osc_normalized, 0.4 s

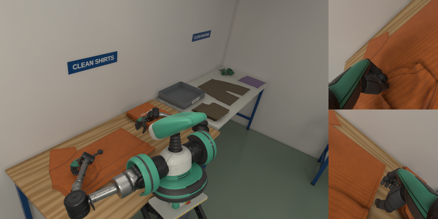R 574 -122 918, 0 1 -100, 97 24 1, 42, tips 15 18 125, 21 75 125, 4 75 125, -12 76 122, -28 78 109. L 489 364 820, -1 1 -100, -97 -23 0, 0, tips 15 -36 126, 22 -51 126, 4 -50 127, -12 -48 122, -28 -49 110. Base. Camera -589 691 1964, 65 -56 -51, -60 -79 11

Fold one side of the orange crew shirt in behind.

[0.000, 0.000, 0.000, 0.000, 0.000, 0.000, 0.12, 0.000, 0.000, 0.000, 0.000, 0.000, 0.000, 0.000, 0.000, 0.000, 0.000, 0.000, 0.000, 0.000, 0.000, 0.000, -0.009, 0.003, 0.081, 0.000, 0.000, 0.000, 1.00, 0.024, -0.200, -0.098, -0.016, 0.113, -0.057, 0.006, 0.060, -0.030, 0.000, 0.000, 0.000, 0.000, 0.000, 0.000, 0.000, 0.000, 0.000]
